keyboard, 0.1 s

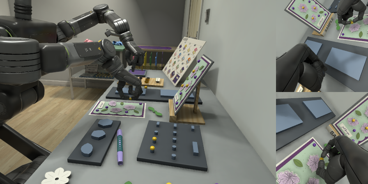R -22 289 741, 0 100 0, 97 0 23, 1, tips 18 36 106, 19 58 108, 6 45 63, -10 42 56, -22 42 51. L -16 212 963, 0 100 -1, -74 0 67, 0, tips 21 -44 80, 18 -46 124, 7 -44 75, -10 -40 66, -22 -39 60. Base. Camera 325, 1 32 95, 100 -3 0

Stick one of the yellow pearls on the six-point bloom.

R> f6 x1
